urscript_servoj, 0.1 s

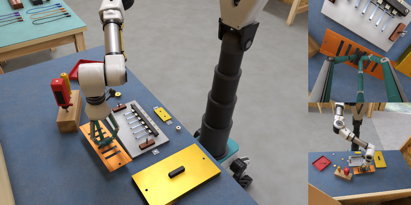R joints 75 13 -101 70 81 -72 -24, 649 -17 58, 0 0 -100, 10 99 0, 8, tips 0 -16 199, 7 5 198, -2 5 199. Torso joints 531. Base. Camera 884 592 808, -45 -59 -67, -79 61 0
servoj([1.3141, 0.2234, -1.7642, 1.2156, 1.4052, -1.2523, -0.4232])
rq_move(244)
set_thumb([0.000, -0.016, 0.199])
set_index([0.007, 0.005, 0.198])
set_middle([-0.002, 0.005, 0.199])
set_torso([0.531])
set_base([0.000, 0.000, 0.0000])

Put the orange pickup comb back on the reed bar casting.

servoj([1.3590, 0.4044, -1.7686, 1.6106, 1.3538, -1.3049, -0.2126])
rq_move(255)
set_thumb([0.000, -0.002, 0.194])
set_index([-0.004, -0.003, 0.192])
set_middle([0.010, -0.007, 0.192])
